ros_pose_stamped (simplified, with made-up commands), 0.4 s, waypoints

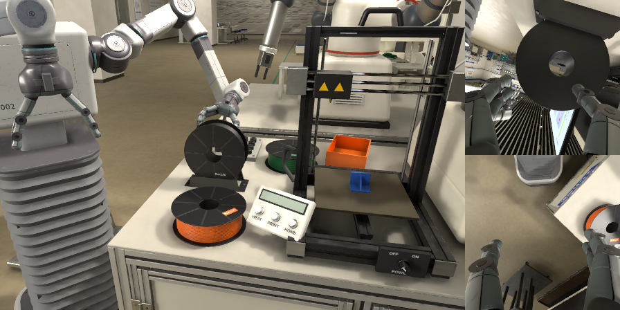R 490 15 297, 0 0 -100, 0 100 0, 126, tips 0 -75 146, 12 74 147, -12 74 147. L 290 505 174, 56 -75 -34, 71 65 -26, 96, tips 0 57 146, 12 -56 146, -12 -56 146. Camera 1244 -34 529, -78 50 -39, 54 84 0
right_pose: {position: {x: 0.4900, y: 0.0153, z: 0.2965}, orientation: {x: -0.001, y: -1.000, z: 0.001, w: 0.000}}
right_gripper: {position: 0.1261}
right_thumb: {thumb_x: 0.0000, thumb_y: -0.0749, thumb_z: 0.1456}
right_index: {index_x: 0.0115, index_y: 0.0736, index_z: 0.1467}
right_middle: {middle_x: -0.0115, middle_y: 0.0736, middle_z: 0.1467}
left_pose: {position: {x: 0.2896, y: 0.5054, z: 0.1738}, orientation: {x: 0.259, y: 0.776, z: -0.328, w: 0.472}}
left_gripper: {position: 0.0962}
left_thumb: {thumb_x: 0.0000, thumb_y: 0.0571, thumb_z: 0.1457}
left_index: {index_x: 0.0115, index_y: -0.0561, index_z: 0.1465}
left_middle: {middle_x: -0.0115, middle_y: -0.0562, middle_z: 0.1465}

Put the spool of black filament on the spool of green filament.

right_pose: {position: {x: 0.4899, y: 0.0153, z: 0.2966}, orientation: {x: -0.001, y: -1.000, z: 0.001, w: 0.000}}
left_pose: {position: {x: 0.2728, y: 0.4739, z: 0.1444}, orientation: {x: 0.111, y: 0.786, z: -0.381, w: 0.473}}
left_gripper: {position: 0.0966}
left_thumb: {thumb_x: 0.0000, thumb_y: 0.0575, thumb_z: 0.1451}
left_index: {index_x: 0.0115, index_y: -0.0565, index_z: 0.1464}
left_middle: {middle_x: -0.0115, middle_y: -0.0565, middle_z: 0.1464}
